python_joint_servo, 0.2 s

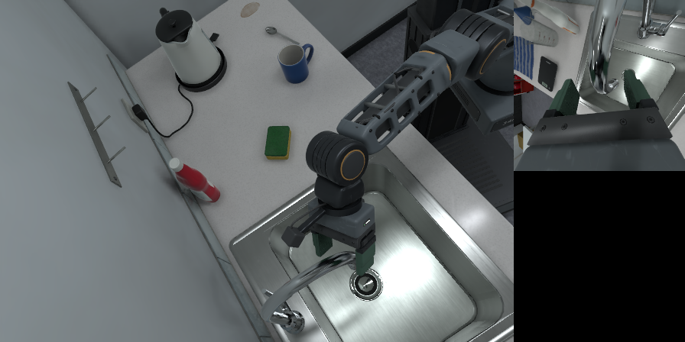R joints 65 46 36 26 69 166, 408 -575 1228, 57 -25 -78, -72 -62 -32, 73. Torso joints 541. Camera 556 -580 1936, -46 -11 -88, 31 91 -27
arm.servo_j([1.143, 0.808, 0.633, 0.458, 1.204, 2.903])
arm.gripper.move(0.073)
torso.move(0.541)

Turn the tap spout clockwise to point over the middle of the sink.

arm.servo_j([1.155, 0.656, 0.833, 0.471, 1.167, 2.869])
arm.gripper.move(0.094)
